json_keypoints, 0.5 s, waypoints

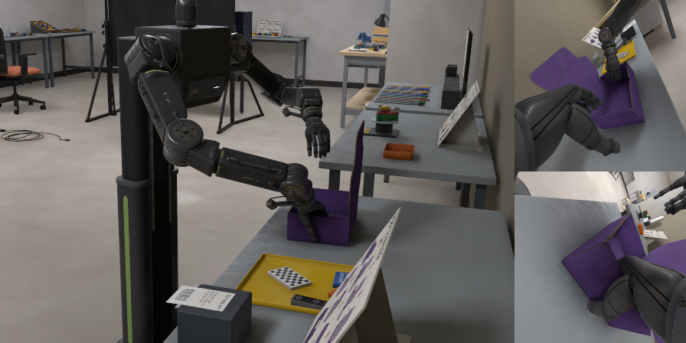R 554 -112 843, 33 8 -94, -32 95 -4, 28, tips 12 18 104, 17 60 105, 5 58 105, -11 59 102, -24 58 92. L 413 171 989, 12 -14 -98, -66 73 -18, 65, tips 13 0 105, 18 -78 105, 4 -79 105, -10 -78 102, -23 -78 90. Base. Camera 1200 -1564 1458, -48 84 -27, 87 50 2
{"right": {"points": [514.0, -121.4, 955.9, 561.6, -135.3, 844.0, 546.3, -89.3, 842.2], "thumb": [11.7, 18.2, 103.6], "index": [16.6, 60.1, 104.7], "middle": [4.7, 58.4, 104.6], "ring": [-10.8, 58.6, 102.0], "little": [-23.6, 58.4, 92.1]}, "left": {"points": [399.0, 187.7, 1107.2, 385.0, 202.2, 981.5, 441.6, 140.3, 997.0], "thumb": [12.8, -0.4, 104.8], "index": [17.9, -77.9, 105.2], "middle": [3.8, -78.7, 105.2], "ring": [-10.3, -78.4, 102.0], "little": [-22.7, -78.4, 90.4]}, "base": [0.0, 0.0, 0.000]}

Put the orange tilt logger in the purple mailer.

{"right": {"points": [514.0, -121.1, 955.8, 563.5, -140.8, 844.1, 544.3, -83.3, 842.0], "thumb": [12.2, 13.0, 104.4], "index": [17.0, 66.4, 105.0], "middle": [3.7, 65.7, 105.2], "ring": [-10.8, 66.6, 101.9], "little": [-23.5, 67.8, 92.1]}, "left": {"points": [399.2, 187.8, 1106.9, 385.3, 202.1, 981.2, 441.7, 140.5, 996.6], "thumb": [12.9, -0.3, 104.7], "index": [17.9, -77.8, 105.3], "middle": [3.7, -79.3, 105.2], "ring": [-10.3, -78.6, 101.8], "little": [-23.0, -79.8, 90.4]}}
